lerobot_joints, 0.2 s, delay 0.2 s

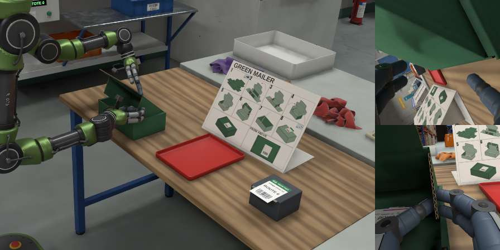R joints 0 -16 109 79 -42 15, 579 -144 891, 99 3 -11, 3 -100 0, 0, tips 0 -8 143, 12 5 144, -12 6 143. L joints -1 45 51 28 -87 -123, 691 38 901, -29 -84 -46, 53 26 -80, 80, tips 0 49 146, 12 -48 146, -12 -48 147. Torso joints 564. Base. Camera -438 -1547 1748, 59 66 -46, 77 -64 7
{"right_j1.pos": -0.2, "right_j2.pos": -16.0, "right_j3.pos": 109.3, "right_j4.pos": 79.1, "right_j5.pos": -42.3, "right_j6.pos": 14.5, "right_grip.pos": 0, "right_thumb_x.pos": 0.0, "right_thumb_y.pos": -8.5, "right_thumb_z.pos": 142.8, "right_index_x.pos": 11.5, "right_index_y.pos": 4.7, "right_index_z.pos": 144.1, "right_middle_x.pos": -11.5, "right_middle_y.pos": 6.1, "right_middle_z.pos": 142.9, "left_j1.pos": -1.3, "left_j2.pos": 44.7, "left_j3.pos": 51.0, "left_j4.pos": 28.1, "left_j5.pos": -87.3, "left_j6.pos": -122.9, "left_grip.pos": 63, "left_thumb_x.pos": 0.0, "left_thumb_y.pos": 49.0, "left_thumb_z.pos": 145.7, "left_index_x.pos": 11.5, "left_index_y.pos": -47.9, "left_index_z.pos": 146.1, "left_middle_x.pos": -11.5, "left_middle_y.pos": -48.2, "left_middle_z.pos": 146.6, "t1.pos": 564.4, "forward.pos": 0.0, "left.pos": 0.0, "turn_left.pos": 0.0}

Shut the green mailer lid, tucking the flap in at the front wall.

{"right_j1.pos": -0.1, "right_j2.pos": -15.9, "right_j3.pos": 109.1, "right_j4.pos": 78.6, "right_j5.pos": -42.6, "right_j6.pos": 15.0, "right_grip.pos": 0, "right_thumb_x.pos": 0.0, "right_thumb_y.pos": 13.5, "right_thumb_z.pos": 129.9, "right_index_x.pos": 11.5, "right_index_y.pos": -20.3, "right_index_z.pos": 130.2, "right_middle_x.pos": -11.5, "right_middle_y.pos": -6.0, "right_middle_z.pos": 135.9, "left_j1.pos": -3.9, "left_j2.pos": 42.8, "left_j3.pos": 51.8, "left_j4.pos": 27.1, "left_j5.pos": -86.2, "left_j6.pos": -122.0, "left_grip.pos": 64, "left_thumb_x.pos": 0.0, "left_thumb_y.pos": 48.5, "left_thumb_z.pos": 145.4, "left_index_x.pos": 11.5, "left_index_y.pos": -48.8, "left_index_z.pos": 145.5, "left_middle_x.pos": -11.5, "left_middle_y.pos": -48.1, "left_middle_z.pos": 146.6, "t1.pos": 564.3, "forward.pos": -0.1, "left.pos": -0.1, "turn_left.pos": 0.0}
